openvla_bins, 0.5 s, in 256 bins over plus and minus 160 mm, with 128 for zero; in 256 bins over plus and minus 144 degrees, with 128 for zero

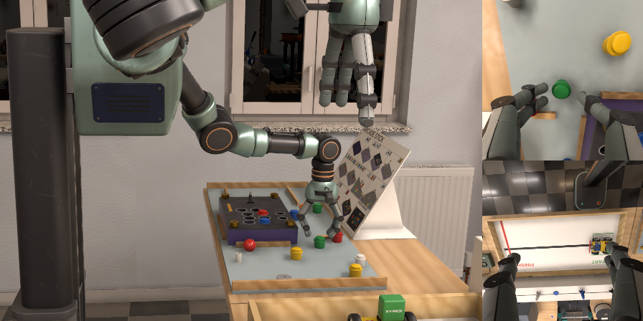R 133 -70 803, -3 97 23, -12 -23 97, 126, tips 0 -75 146, 12 74 147, -12 74 147. L 214 194 1764, -2 97 23, -99 0 -10, 44, tips 0 31 145, 12 -30 146, -12 -30 147. Base. Camera 649, 2 -97 -23

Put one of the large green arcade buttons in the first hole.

128 128 128 128 128 128 255 128 128 128 128 128 128 128 128 128 128 139 131 128 128 128 25 128 118 126 128 136 126 128 136 127 128 128 128
